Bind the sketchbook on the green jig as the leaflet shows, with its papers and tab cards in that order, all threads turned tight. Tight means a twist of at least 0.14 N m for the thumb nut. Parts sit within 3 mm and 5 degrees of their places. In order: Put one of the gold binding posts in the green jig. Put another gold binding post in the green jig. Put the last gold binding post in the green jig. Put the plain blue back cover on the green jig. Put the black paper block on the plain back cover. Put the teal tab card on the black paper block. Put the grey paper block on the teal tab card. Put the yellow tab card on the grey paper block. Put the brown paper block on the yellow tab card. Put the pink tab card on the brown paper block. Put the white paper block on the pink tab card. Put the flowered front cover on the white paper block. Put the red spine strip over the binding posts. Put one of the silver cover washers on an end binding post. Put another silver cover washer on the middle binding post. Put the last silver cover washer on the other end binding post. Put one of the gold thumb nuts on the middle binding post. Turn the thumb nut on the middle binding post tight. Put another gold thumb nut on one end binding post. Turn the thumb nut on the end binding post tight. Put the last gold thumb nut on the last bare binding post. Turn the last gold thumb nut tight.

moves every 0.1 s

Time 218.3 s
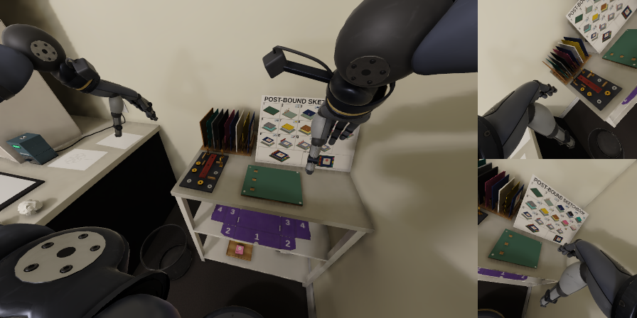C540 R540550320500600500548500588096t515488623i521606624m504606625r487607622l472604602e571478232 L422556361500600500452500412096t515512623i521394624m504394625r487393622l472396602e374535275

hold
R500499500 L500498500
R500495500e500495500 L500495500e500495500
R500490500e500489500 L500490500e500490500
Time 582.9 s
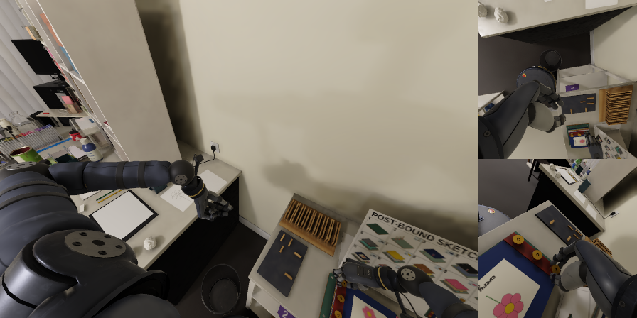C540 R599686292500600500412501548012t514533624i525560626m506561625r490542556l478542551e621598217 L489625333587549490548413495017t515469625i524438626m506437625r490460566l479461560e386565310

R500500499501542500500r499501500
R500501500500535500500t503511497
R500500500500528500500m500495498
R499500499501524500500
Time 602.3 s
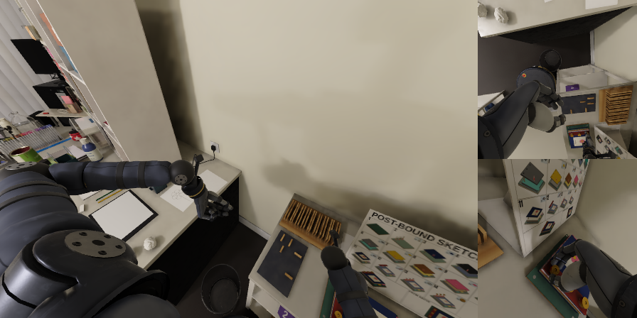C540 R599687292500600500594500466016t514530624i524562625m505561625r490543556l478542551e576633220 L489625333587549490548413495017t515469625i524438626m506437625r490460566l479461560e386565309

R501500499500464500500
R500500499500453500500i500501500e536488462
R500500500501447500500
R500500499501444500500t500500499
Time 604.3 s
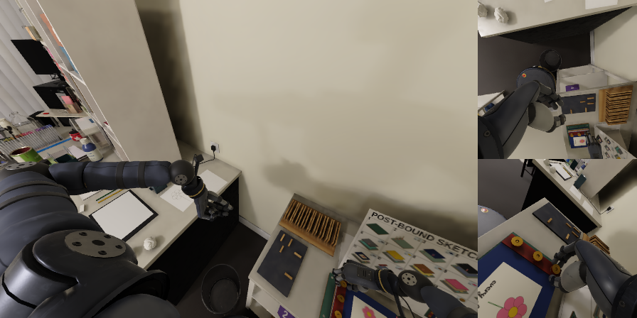C540 R599687292500600500411500546021t514528625i524564624m505564625r490543556l478542551e623595216 L489625333587549490548413494017t515469625i524438626m506437625r490460566l479461560e386565310

R500500501500451500500t501505500i500502501m501497501r500497510l501498509
R500500501499461500500t501506500i500503501m501496500
R500500500499474500500i500503501m501495500
R500500499500487500500t500506498i500499500m500498498l500500502
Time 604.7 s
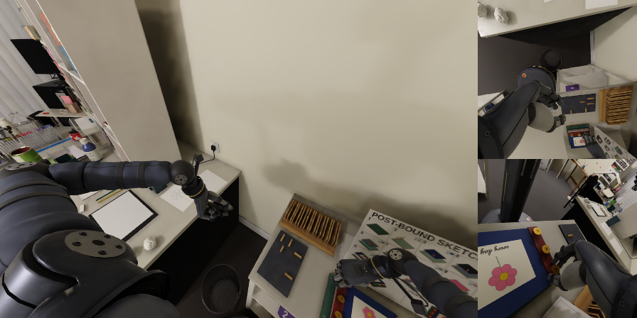C540 R599687292500600500400500497020t517529626i524566625m506563626r490540566l479539560e618598229 L489626333587549490548413495017t515469625i524438626m506437625r490460566l479461560e386565309

Rt499513496i499495499m500494497r500500498l500500498
Rt500520493i499491498m500491496r500500497
Rm500491496l501500497
R500500500500501499500r500500497l501501497
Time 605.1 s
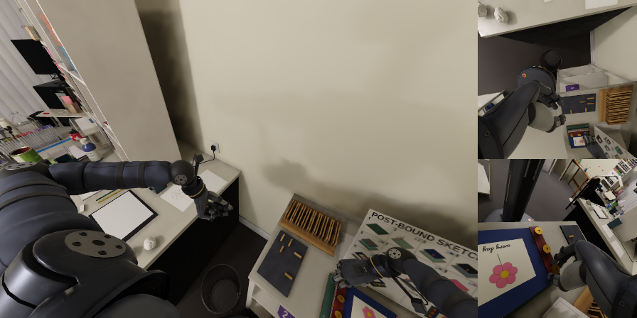C540 R599687292500600500400500497017t519531625i523561625m506564626r490540563l479539557e618598230 L489625333587549490548413495017t515469625i524438626m506437625r490460566l479461560e386565309

R500500500500508499500r500500497
R500500499500517500500l501501498
R500500500500531500500r500501497l500500498e510496474
R500500500500543500500t500517494i499495498m499489495l500500498
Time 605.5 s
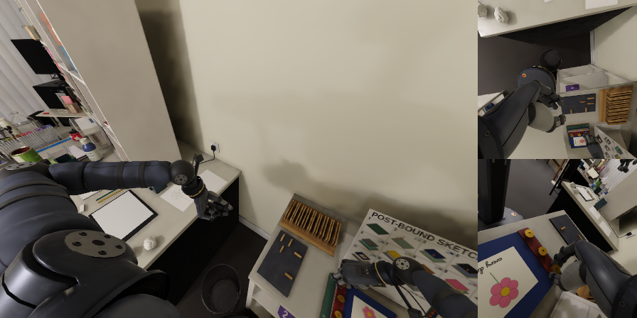C540 R599687292501600500405501532014t515534624i523561624m507565626r490541559l479540554e620597224 L489625333587549490548413495017t515469625i524438626m506437625r490460566l479461560e386565309

R500500500500545500500t501514496i499496499m499490496r500501497l500500498
R500499501501541500500t504516495i499496499m499488496l500501498e508491473
R501500502501534500500t508516495i499496499m499487495r500501498l500501498
R502500502501528500500t510517494
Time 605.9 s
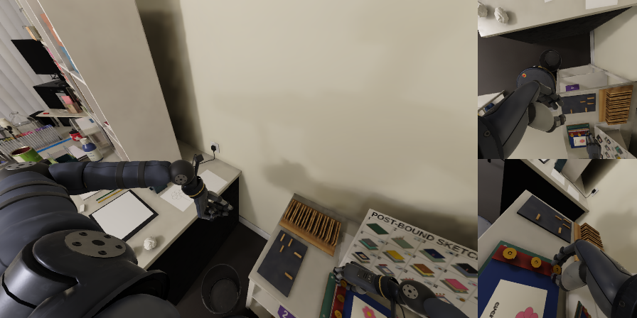C540 R599687292500600500433500574014t511534624i523559624m507566627r490541557l478541552e624594212 L489625333587549490548413494017t515469625i524438626m506437625r490460566l479461560e386565310

R502500502500524500500r500501499
R503500502500522499500
R504500502500520499500t499515495m499486495r500501499
R506500502500518499500
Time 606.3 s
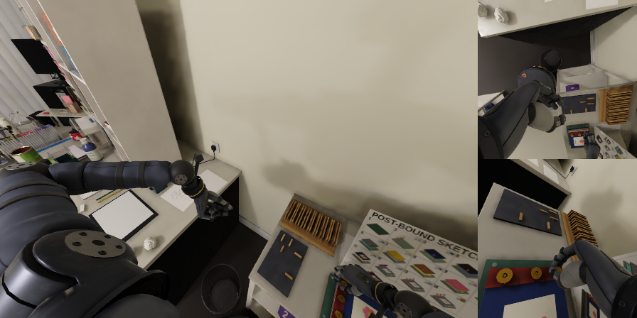C540 R598687291499600500463500593005t522542622i522557623m507566627r490543556l478541551e626591209 L489625333587549490548413495017t515469625i524438626m506437625r490460566l479461560e386565309

R507500502500517499500t495508497
R508500501500517499500
R509500501500515498500m499487494
hold
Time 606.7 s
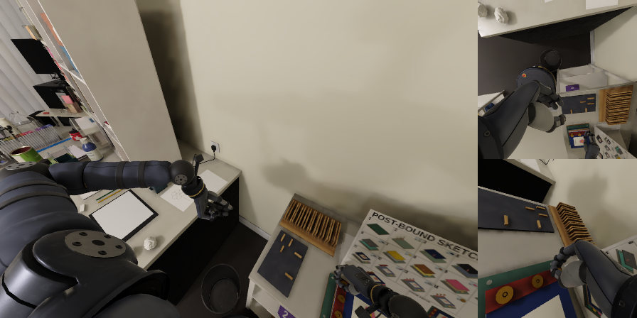C540 R597686292499600501483499599000t521546620i523558624m507562625r490543556l478541551e623597203 L489625333587549490548413495017t515469625i524438626m506437625r490460566l479461560e386565309

R510501499499503498500t497503498
Rt495505498i500497499m499491497
hold
R501500499500500500500
Ri499496499m499491496
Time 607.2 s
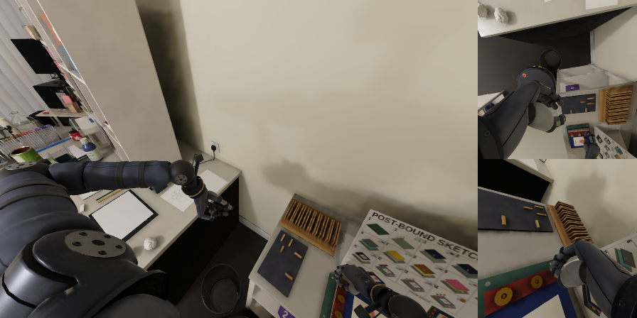C540 R597686292498600501484499599000t521546620i523558624m506560625r490543556l478541551e622598202 L489625333587549490548413495017t515469625i524438626m506437625r490460566l479461560e386565309

Rt496506498
hold
Rm500491496
R500500500500500500500t497504498m500492497
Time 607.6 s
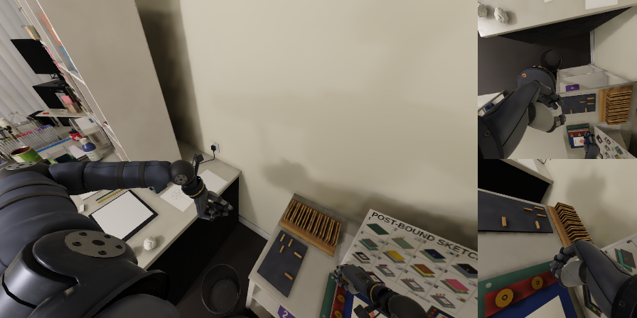C540 R596686292498600501484498599000t520547621i523557624m506560625r490543556l478541551e622598202 L489625333587549490548413495017t515469625i524438626m506437625r490460566l479461560e386565309

hold
hold
Ri500496499
R500500499500500500500
hold
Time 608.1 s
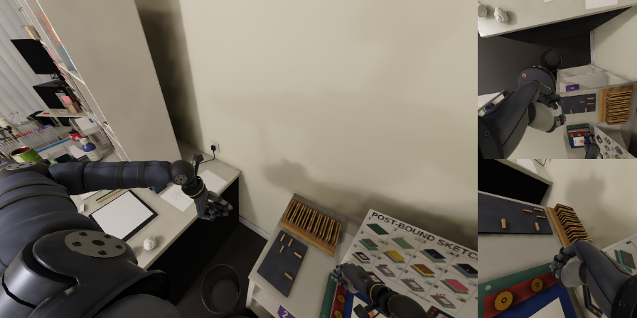C540 R596685293497600502484497599000t518547620i523557624m506557624r490543556l478541551e622598202 L489625333587549490548413495017t515469625i524438626m506437625r490460566l479461560e386565309

Rt499505499m500495498
Rt498499501i500499500m500499500r500500501
Rt498495502i500501500m500500501l500500501
Rt498492503i500502501m500503501r500499502
Rt498485503i500507501m500508501r500499504l501497503
Rt498479504i501510501m500512501r500498507l501499504
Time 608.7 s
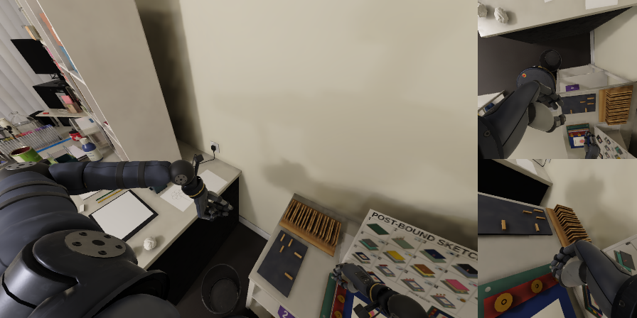C540 R595685293496600502484497599004t517542622i523562625m506560625r490542559l478540553e622598202 L489625333587549490548413495017t515469625i524438626m506437625r490460566l479461560e386565309

Rt498477503m500511500r500499505l501498506
Rt497482502i500505500m500507500l500500505
Rt499492500r500500502
Rt500499500l500500502
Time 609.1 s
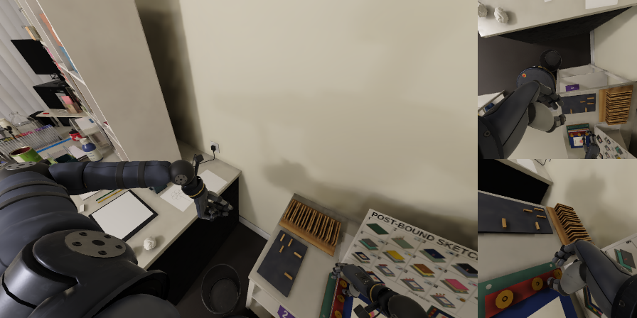C540 R596686293497600502484498599032t515522624i524569625m506569625r490541563l478539559e622598202 L489625333587549490548413495017t515469625i524438626m506437625r490460566l479461560e386565310

Rt500502500r500500502
Rr500500502
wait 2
R504502498499500499500
R507504496498500497500
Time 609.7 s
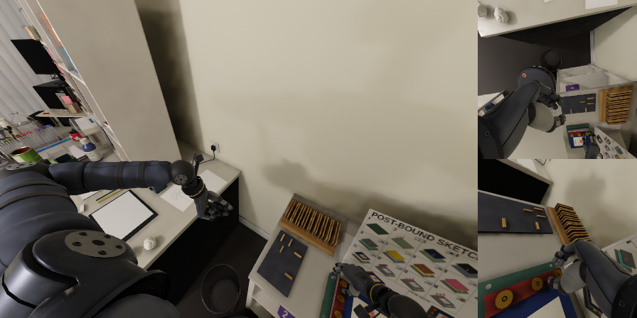C540 R596686293497600502484498599030t515524624i523569625m506569625r490541566l479539560e622598202 L489625333587549490548413495017t515469625i524438626m506437625r490460566l479461560e386565309

R508503495498500497500
R506502496499500498500
R505502497499500498500
R503502497
